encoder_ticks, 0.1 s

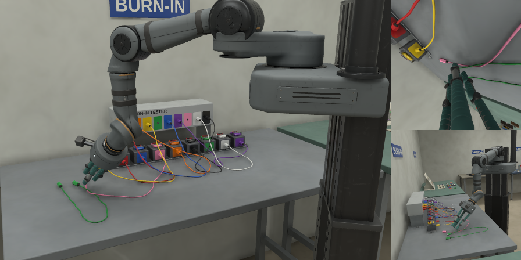R joints -29 42 94 87 33 -56 105, 685 -106 44, 62 -38 -69, -59 36 -72, 28. Torso joints 940. Base. Camera 113 973 526, 19 -95 -26, -98 -20 0
1716,2527,3119,3042,2424,1414,3247,28,940,0,0,2048

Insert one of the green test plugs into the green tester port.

1728,2514,3123,3019,2420,1435,3233,24,940,0,0,2048
